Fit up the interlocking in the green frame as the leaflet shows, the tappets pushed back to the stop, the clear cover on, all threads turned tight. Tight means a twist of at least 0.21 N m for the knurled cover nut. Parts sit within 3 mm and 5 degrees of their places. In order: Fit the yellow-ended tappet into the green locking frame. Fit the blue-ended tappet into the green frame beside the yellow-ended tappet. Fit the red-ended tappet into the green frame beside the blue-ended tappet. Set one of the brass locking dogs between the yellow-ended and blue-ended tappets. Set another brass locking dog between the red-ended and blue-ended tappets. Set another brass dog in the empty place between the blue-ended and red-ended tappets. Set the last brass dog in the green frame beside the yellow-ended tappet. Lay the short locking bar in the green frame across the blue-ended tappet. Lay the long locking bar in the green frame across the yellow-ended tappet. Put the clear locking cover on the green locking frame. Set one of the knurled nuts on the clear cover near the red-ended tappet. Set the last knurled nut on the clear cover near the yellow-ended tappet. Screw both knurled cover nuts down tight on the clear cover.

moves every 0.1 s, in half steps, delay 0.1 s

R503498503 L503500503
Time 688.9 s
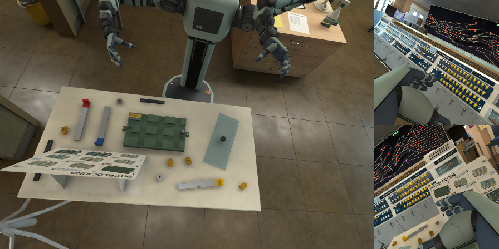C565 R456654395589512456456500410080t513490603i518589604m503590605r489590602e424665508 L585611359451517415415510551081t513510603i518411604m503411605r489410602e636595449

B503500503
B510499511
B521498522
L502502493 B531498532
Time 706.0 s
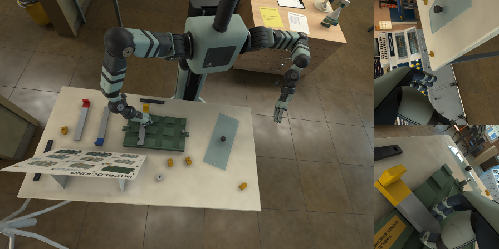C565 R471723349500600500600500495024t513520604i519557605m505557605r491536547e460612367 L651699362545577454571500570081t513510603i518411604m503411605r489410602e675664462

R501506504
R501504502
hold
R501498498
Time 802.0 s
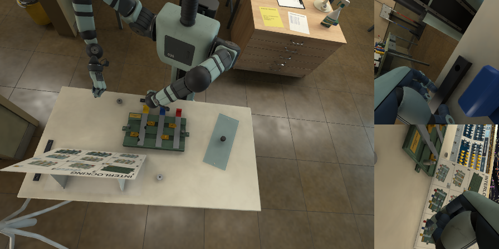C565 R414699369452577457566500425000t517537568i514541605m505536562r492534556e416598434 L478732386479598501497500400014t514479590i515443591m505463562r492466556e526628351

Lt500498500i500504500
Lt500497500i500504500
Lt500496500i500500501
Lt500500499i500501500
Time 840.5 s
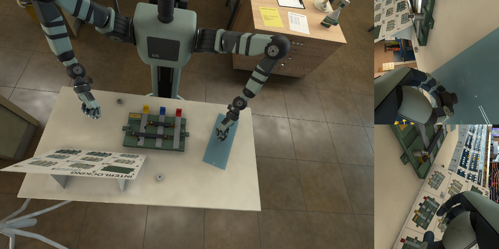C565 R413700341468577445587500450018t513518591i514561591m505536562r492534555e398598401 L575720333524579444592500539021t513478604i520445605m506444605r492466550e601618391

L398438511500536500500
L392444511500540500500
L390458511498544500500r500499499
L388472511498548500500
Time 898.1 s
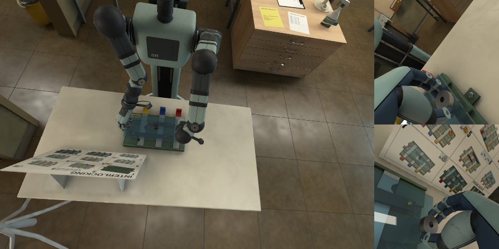C565 R452715341501600500442501418024t511520604i520558605m505556604r491536547e455603377 L523715338500600501489501401024t511479604i521442606m506442606r492464547e528619362

R502500500500426500500t502497500i500503500m500502500 L504500502500438500500t500503500i500498499m500498499
R500500500500410500500t502495500i500505500m500505500r500499502e418482500 L502500502500422500500t501506501i500495500m500495500r500501502
R498498502500416500500i500504500m501506500r500499504e406488502 L500498502500428498500t501505500i499495500m500495499r500502505
R498496502500424500500t500498500m501504500r500499504 L498498502500436498500t501503500i499497500m500496500r500502506
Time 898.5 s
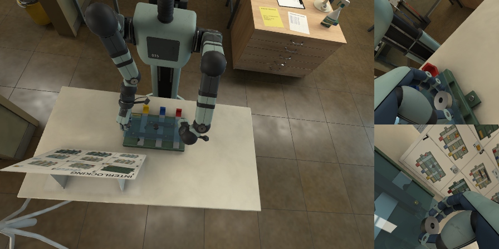C565 R453715341500600501477501403029t513518604i520560605m505559605r491536547e446601377 L523715338500600500521500402030t511482604i521440605m506439605r492464547e539618361

R498496502498426498500r500499505 L498498504500440500500t501500500m500499500r500501505
R496498502498426498500r500499504 L498498504498440500500r500500504
R496498502498424500500r500499504 L500498502498440500500m500501500
R498498502500414500500 L500498502500430502500
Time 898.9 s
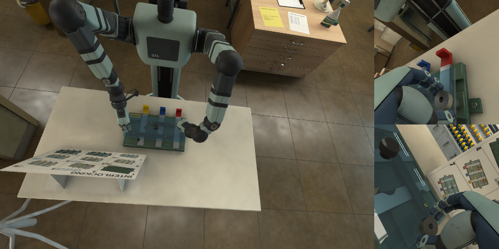C565 R453715341500600500530500405035t513515604i520563605m506563605r491534553e420602379 L523715338501600500562500421035t513484604i520437605m506436605r492466554e552616362

R500498502500402500500 L502498502500418502500r500500501e573488524
R502498502498394500500 L502500502500412500500
R500498502498390500500 L502498502500410500500
R500498502500390500500 L500498502500410500500
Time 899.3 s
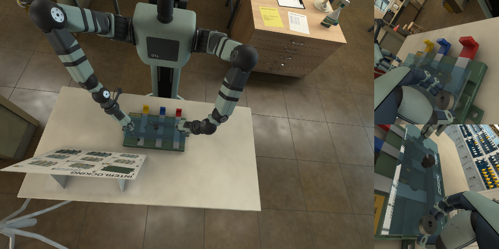C565 R453715341500600500583500445035t513515604i520563605m506563605r491534555e406608381 L523715338501600500595499468035t513484604i520437605m506437605r492466555e565612367

R500500502500390500500 L500498502500408500500
R500500504500390500500 L500498502498408500500
R500500504500390500500 L500498502498408500500
R502498504500390500500t500504500i500496500m500497500 L500498502500410500500t500496500i500503500m500504500
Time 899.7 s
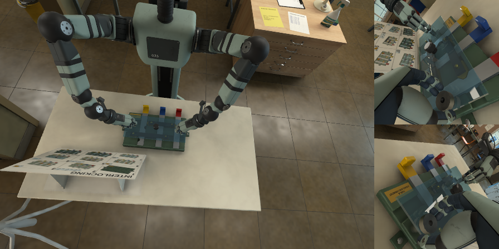C565 R452715340500600500595500531035t513515604i520563605m506563605r491534555e417614371 L523715338501600501591499541035t513484604i520437605m506437605r492466555e572607374

R502500504500394500500t500505500m500496500 L500498500500412500500t500495500i500504500m500505500
R500500504502424500500i500495500 L500498500498436500500
R500500504502466500500t500504500i500495500m500496500 L498498500498470500500t500499500i500504500m500505500
Rt500504500m500496500 Lt500501500i500504500
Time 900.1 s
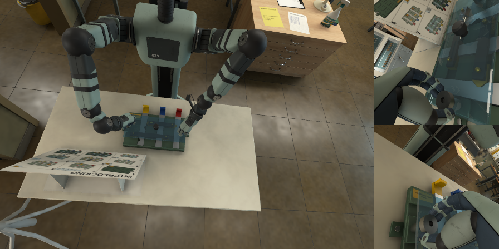C565 R453715341501600500560499580027t513519604i520559605m506560605r491534555e429617366 L524715338500600501560499580028t513481605i520440605m506441605r492466555e567604375

Rt500502500i500499500m500498501 L498498502
Rt501512497i499494498m499496499r500500499 Lt501490498m499502499r500500499
R498498502t502523492i498488496m499491496r500500497 Lt502481495i499505498m499506497r500500497
Rt502520493i498489497m499492496 Lt501484497i499505499
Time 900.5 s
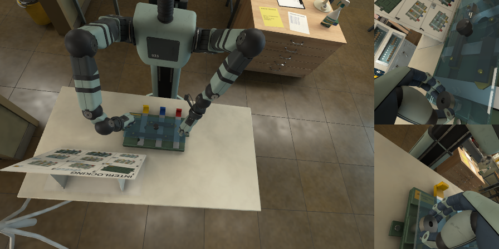C565 R453715341500600501557499582022t513522604i520557605m505557605r491534555e430617366 L523715338500600500557499582024t513480604i520443605m505444605r492466555e566604374

R496498502t502521493i498488497m500491497 L498500502t501483495i499507498m500507497
Rr500500498 Lt501481494i499508498m500508497r500500498
Rt503520493i499487496r500500498 Lt502478492i499510497m500510496r500500498
Rt504523492i499485496m500489496r500500498 Lt502476492i498511497m500511496r500500498
Rt504524491r500500498 Lt502475491m500512495r500500498
Rr500501498 L498498500500512500500t502472489i498512496m499513495r500500498
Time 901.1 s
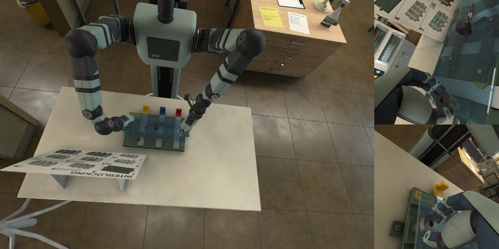C565 R453715341500600501557499582021t512523604i520557605m505556605r491534551e430617366 L523715338500600500557500582022t513478604i520444605m505444604r492466551e566604374

Rt503522492i498487496m500490496r500501498 L496498500500546500500r500500498
Rt503519494m500492497r500501498 L496498500498578500500t501481494i499508498m500508497
Rt503517495i498489497r500501498 L498498500498594502500t500496499i500501500m501502499r500500501
Rt503516495i498490497m500493497 L498498500498586502500t500501500i500499500m501499500
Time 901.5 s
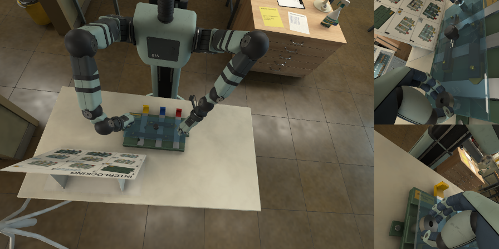C565 R453715341500600501557499582021t512523604i520557606m505556605r491535549e430617366 L523715338501600500578499562022t513479604i520444605m505445604r492466549e571606375

Rt502510497i499493498m500496498r500501499 L498498500498550500500i500499500m500499500
Rt503511497i499492498 L496498502500506500500t499500500i500499500m500499500
Rt503513496i499490497m500494498 L496500502500454500500t499500500i500499500m500498500
Rt503520494i498487496m500490497 L498500502500418500500t499502500i500496500m500496500
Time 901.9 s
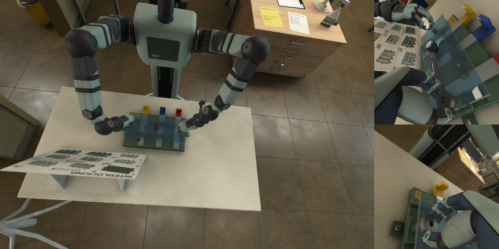C565 R453715341501600501557499582022t512523604i520558606m505557605r491536547e430617366 L523715338500600500595500530026t514482605i520443605m506444605r492466550e572608373

Rt504525490i498484495m500488495 L498498504500402500500t499503499m500496500
Rt504526490 L496498504500402500500i500498500e444476495
Rt504525490 L496498502500412500500t500502500i500499500m500498500r500500502e428480490
Rt504524491i498485495 L498498502500424500500t500500501i500499500r500500504
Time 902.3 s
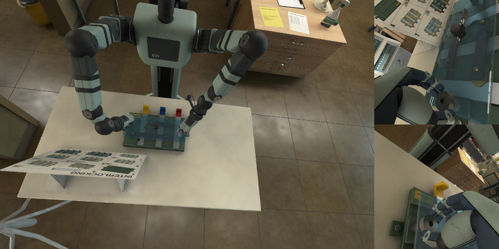C565 R453715341500600501557499582020t512523604i520557605m505556605r491536547e430617366 L523715338500600500558500581032t512484604i520439605m506440605r492466550e567604374

Rt504522492i498486496m499490496 L498498502500426500500t500497501i500502501m500502501r500500505e386484493
Rt504521493i498487496 L496498502500426500500t500495500i500504500m500504500
Rt504518494i498488497m499492497 L496498502500426500500t500494500i500505500m500504500e378500503
Rt504517495i498489497 L498498502500446500500t500494500i500505500m500504500e424506500
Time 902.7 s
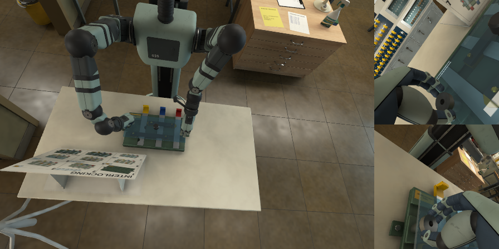C565 R453715341501600501557499582021t512523604i521557605m505556605r491536547e430617366 L523715338500600500501500600028t512482605i520441605m506441605r492466555e538601374

Rt504516495m500493497 L498498502498474500500t501495499i500502500m500501500
Lt502484496i499506498m499506498r500500498
Lt503474491i498511496m499511495
Rt504518494i498488496m500492497 Lt504470488i498512495m499513494r500500497
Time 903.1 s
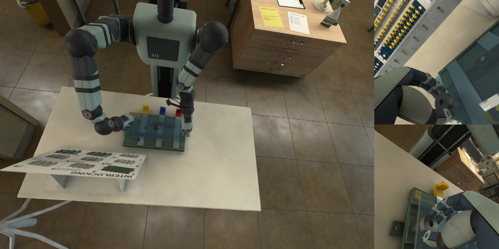C565 R453715341501600501557499582021t512523604i520557606m504556605r491536547e430617366 L523715338500600499483501599024t512480605i520445605m505443605r492466555e534601374

L502498500502502500500t503470488i498514495m500515494
L504498500502504500500i499513496r500500498
Rt504520493i498487496m500491496 L504498500500516500500r500500498
Rt505522492i498486496m500490496 L502498500500532500500r500500498
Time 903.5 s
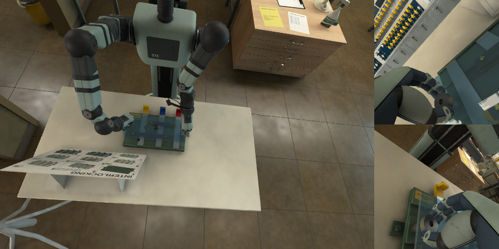C565 R453715341501600501557499582021t512523604i520557605m504556605r491536547e430617366 L523715338500600500485500599021t513479604i520446604m506444604r492466552e536601373

L502500500500544500500
Rt505523492i499485496m501489496 L502500500500548500500r500500498
L502498500500550500500
Rt505522492m500490496 L502498500500552500500
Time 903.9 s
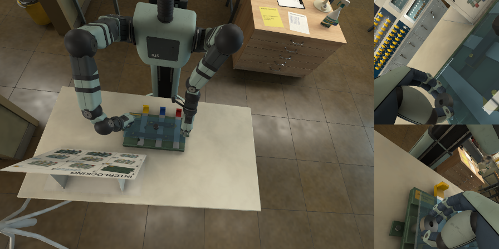C565 R453715341501600501557499582021t512523604i520557605m505556605r491536547e430617366 L523715338500600501516499599021t513479604i521447605m506444605r492466549e553602373

Rt504521493i498486496 L504500500500548500500r500499498
Rt504518494i498487496m500492497 L502498500498542500500
Rt504517494i498488496 L502498498498540500500
Rt504516495m500493497 L502498498498538502500
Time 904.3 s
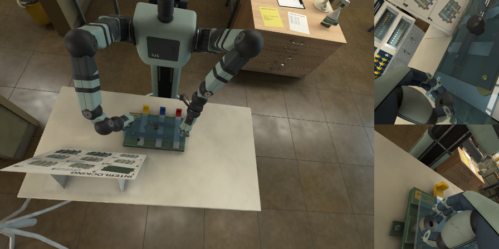C565 R453715341501600501557499582021t512523604i520557606m505556605r491536547e430617366 L523715338500600501544499590021t514479604i521446605m506444605r492465548e565604373

L502498498500538502500t500470488r499499499e550522507
Rt504518495 L502498498500538500500
R496498502t504520494m500492497 L502498498498538500500
Ri498487496 L502500498498538500500
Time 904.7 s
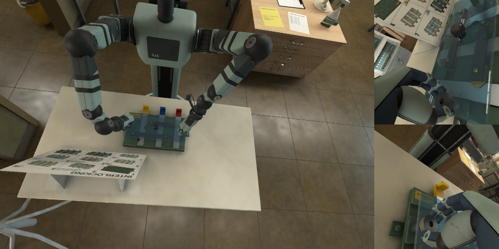C565 R453715341501600501557499582021t512523604i520557605m505556604r491536547e430617366 L523715338500600501567499575021t514479604i521446605m506444605r491464547e575608375

Rt505520493m500491497 L502500498498538500500
L502498498498536500500
L502498496500536500500
L502500496500538500500
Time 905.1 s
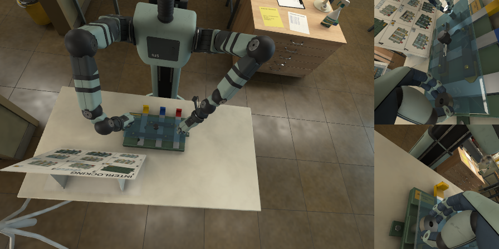C565 R453715341501600500557499582021t512523604i519557605m505556605r491536547e430617366 L523715339500600501584500555021t513478604i521446605m506444605r491464546e578610375

L502498498498538500500
L502498498498538500500
L502500496498530500500
L502500496498522500500
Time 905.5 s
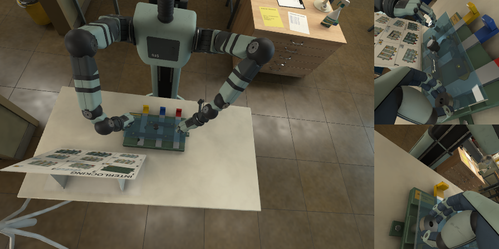C565 R453715341501600501557499582021t512523604i519557605m505556605r491536547e430617366 L523715339500600501595500530021t514478604i521446605m506444605r491464546e578611374

L502498498498516500500t498471488
L500498498500514500500
L500500498500512500500
L500500498498512500500
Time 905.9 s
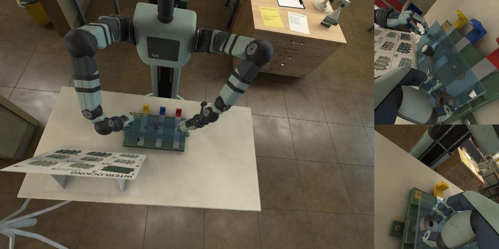C565 R453715341501600501557499582021t512523604i519557605m505556605r491536547e430617366 L523715338500600501599500517021t515478604i521445605m506444605r491464546e576612373

L500498498498514500500
L500498498498514500500t496471488
L500500498498514500500
R498500502 L498498502500498500500
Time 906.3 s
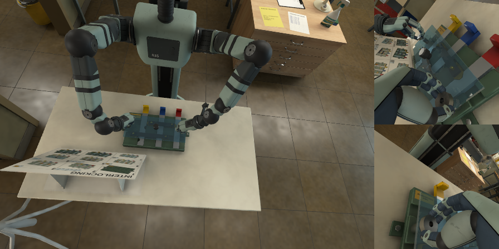C565 R453715341501600501557499582021t512523604i519557605m505556605r491536547e430617366 L523715338500600501600500510021t515478604i521445605m506444605r491464546e576612372

hold
Rt504519494m500492497
hold
hold
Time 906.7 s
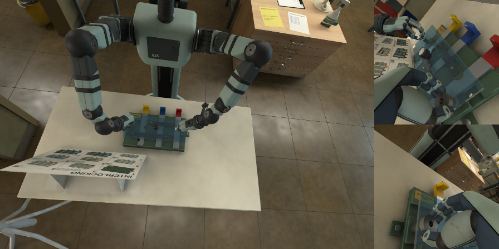C565 R453715341500600501557499582021t513523604i519557605m505556605r491536547e430617366 L523715339500600501599500511021t513478604i521445605m506444605r491464546e576612372

L498498498498518500500
L500498496496532500500
L500498496496538500500
L498500496498538500500t495471488
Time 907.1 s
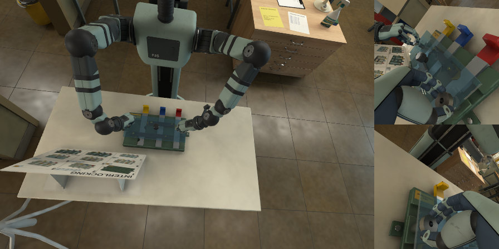C565 R453715341500600501557499582021t513523604i519557605m505556605r491536547e430617366 L523715338500600500600500494021t512478604i521444605m506444605r491464546e574612371

L498500500500538500500
L500498500500540500500
L500498502500540500500t500473489
L500498502498538500500
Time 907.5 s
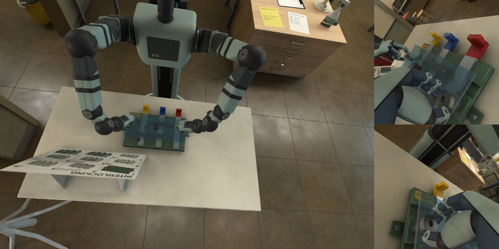C565 R453715341501600501557499582021t513523604i519557605m505556605r491536547e430617366 L523715338500600500595500468021t511477604i521443605m506445605r491464546e569614368

Rt502519494i499488497 L500498502498528500500i497516495
R498498502 L500498504500488500500
L500498504
hold
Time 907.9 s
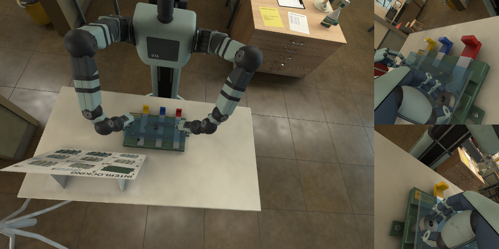C565 R453715341501600501557499582021t512523604i520557606m505556605r491536547e430617366 L523715338499600500594500467021t511477604i520443605m505445605r491464546e568614367

hold
hold
R498500504500502500500t503521492i498486495m500491496 Lt499484496i499509498m500508497
R498500504498508500500t504527489i498483494m500488495 L498496502t500499500i500501500m500501500
R498498502498526500500t504528489 Lt500501500i500499500m500499500
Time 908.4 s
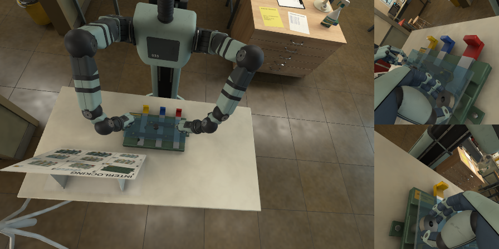C565 R453715341500600500559500581020t512523604i520557605m505556604r491536547e429616366 L523715338499600500594501467022t511478604i520443606m506445605r491464546e569614368

R498498502500546500500t504525490i498485495m500489495
R498498502500558500500t504521493i498487496m500491497 Lt499500500i500499500m500499500
R498498502500562500500t505524491i498485495m500490496 Lt499500500m500499500
R498498502500564500500t505527489i498484494m500488495 Lt499504500i500496500m500495500
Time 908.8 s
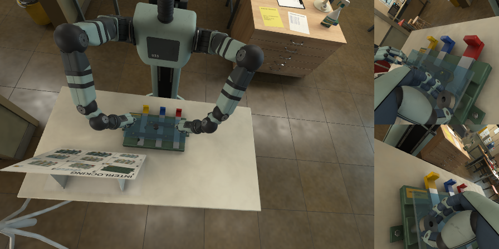C565 R453715341500600500582500557020t512523604i520557605m505556605r491536547e423615368 L523715338500600500594500467025t511480604i520441606m505443605r491464546e569613368

R500498502500564500500t505528488i498483494 Lt500508500i500493500m500492500r500501504
R500498502500562500500 Lt501507500r500501505
R500498502500562500500t505525490i498485495m500489495 Lt502504500i500497500r500500506
R500498502500562500500t504519494i498487497m500492497 Lt501500500m500499500r501501505
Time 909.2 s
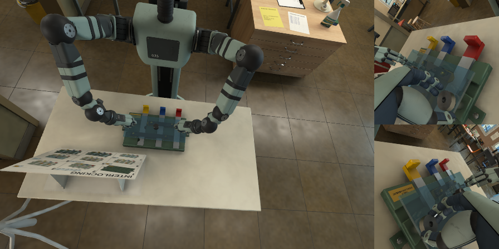C565 R453715341500600501600500509020t512523604i520556605m505556604r491536547e412612375 L523714338500600500594500467039t512487605i520435606m506435605r491465551e569613368

R500498502498560500500
R500498502498552500500i498487496 Lr500501503
R500498502500542500500
R500498502500538500500 Lr500500501
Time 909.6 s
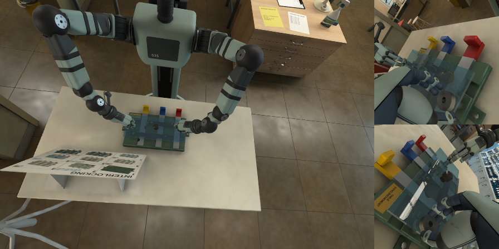C565 R453715341500600500597500474021t512523604i520556606m505556604r491536547e408610378 L523714338500600500594500467039t512486605i520435606m506435605r492466555e569613368

R500498502500536500500
R500498502500536500500
R500498502500534500500
R500498502500526500500t504521493
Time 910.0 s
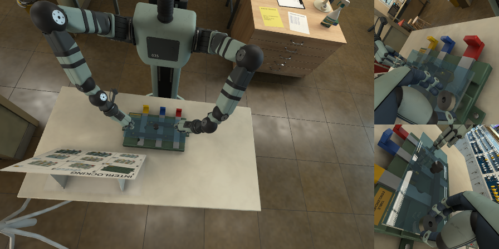C565 R453715341500600500586500449021t512522604i520556605m505555604r491536547e406608380 L523715338500600500594500467038t512486605i520435606m506435605r492466555e569613368

R500498500500518500500
R500498500500514500500
R500498500498512500500
R502498502498512500500
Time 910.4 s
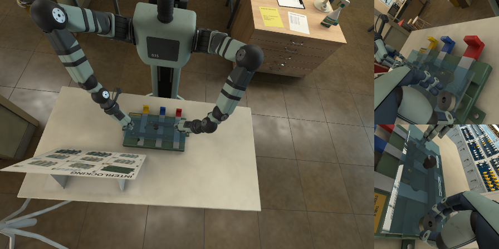C565 R452715341501600500579500438021t513522604i520556605m505555604r491536547e407607381 L523714338500600500594500467038t512486605i520435606m506435605r492466555e569613368

R502498502500512500500t504523492
R502498500500512500500t504521493
R502498500500512500500t504523492
R502498502500512500500t504526490i498486495m499491496
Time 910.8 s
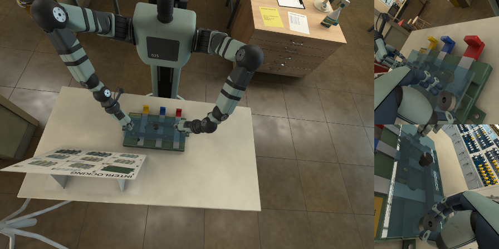C565 R452715341500600500573500432021t513522604i520556605m505555604r491536547e407607381 L523714338500600500594500467038t512486605i520435606m506435605r492466555e569613368

R502498502500512500500t504528489i497484495m499490496
R502498500500512500500t505529488i497483494m500489495
R502498500500512500500m500489495
R500498500500512500500i498484494
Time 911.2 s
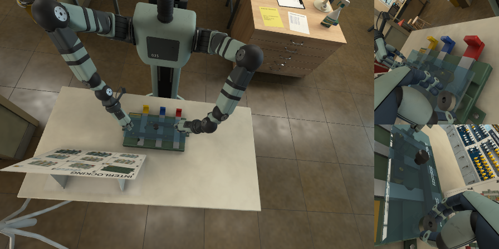C565 R452715341500600500566500425020t513522604i519556605m505555604r491536547e409606381 L523714338500600500594500467038t512486605i520435606m506435605r492466555e569614368

R502498502498514500500e502502498
R500498502500500500500
hold
hold
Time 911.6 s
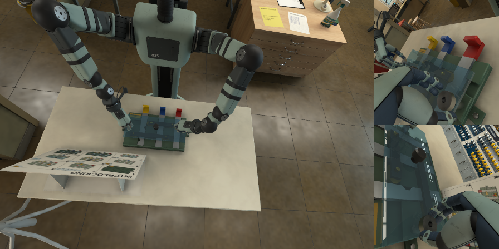C565 R452715341500600500564500423020t513522604i519556605m505555604r491536547e408606381 L523715338500600500594500467038t512486605i520435606m506435605r492466555e569614368

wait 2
R502498502500502500500t503529488m500490496
R504498500500516500500t502521493i499488496m500494498
R504500500498528500500t503522492i498487496m500493497
R504500498498536502500t504526490i498486495m500492496
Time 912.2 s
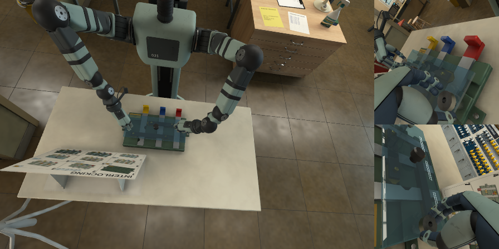C565 R452715341500600501559500419020t512522604i520556605m505555604r491536547e409606381 L522714338500600500594500467038t512486605i520435606m506435605r492466555e569613368

R504498498500538502500t506529489i498485495m500490496
R504498498500538500500t506530488
R504500498500536500500
R504500500500528500500t508530488
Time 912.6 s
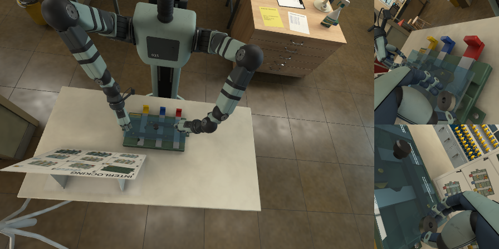C565 R452715341500600501533501406020t509522604i520554605m506555604r491536547e420602379 L523714338500600500594500467038t512486605i520435606m506435605r492466555e569614368

R504500500498520500500
R502500498498516500500
R502500500500514500500t511530487m499489495
R502500500500512500500
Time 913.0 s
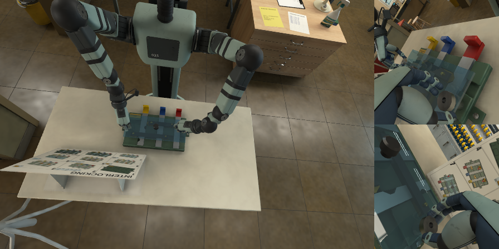C565 R452715341499600500521500402020t509522604i521554605m506555604r491536547e426601378 L523714338500600500594500467038t512486605i520435606m506435605r492466555e569614368

R504500498500512500500
R504500500500514498500t512530488i497486495
R504500500500514498500
R504500500498514500500t513531487
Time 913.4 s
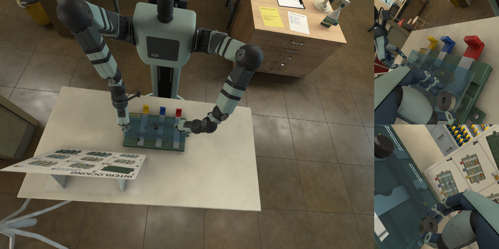C565 R452715341500600500514500401020t509522604i520554605m506555604r491536547e429601378 L523714338500600500594500467038t512486605i520435606m506435605r492466555e569614368

R504500500498514500500
R504500500500512500500
R504500500500512500500
R504500500500514500500t514531487
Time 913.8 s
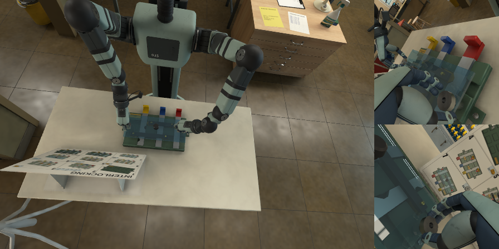C565 R452715341500600500506500400020t509522604i520554605m506555604r491536547e434600378 L523714338500600500594500467038t512486605i520435606m506435605r492466555e569614368

R504500500500514500500
R502498502500500500500
hold
Rt515531486
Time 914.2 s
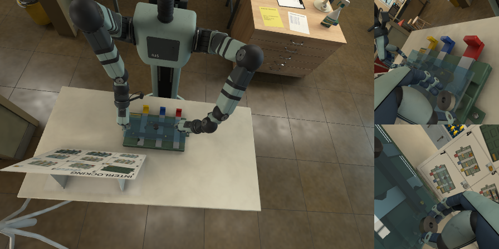C565 R452715341499600500503500400020t510522604i520554605m506555604r491536547e436600378 L523715338500600500594500467038t512486605i520435606m506435605r492466555e569614368

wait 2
Rt513530488
Rt507515496i498493498m499495498
Rt499500500i500499500m500499500
Rt500499500i500501500m500501500
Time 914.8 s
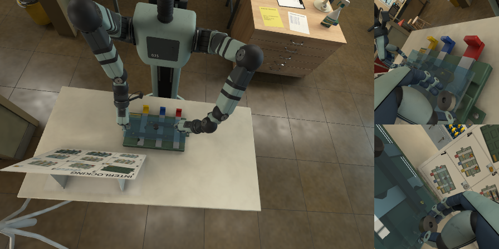C565 R452715341499600500503500400021t511522604i520555605m506555604r491536547e436600378 L523714338500600500594500467038t512486605i520435606m506435605r492466555e569613368

R502498502
R500498502t502500500i500501500m500501500
Rt502500500i500502500m500502500
Rt503495500i500505500m500506500r500500501
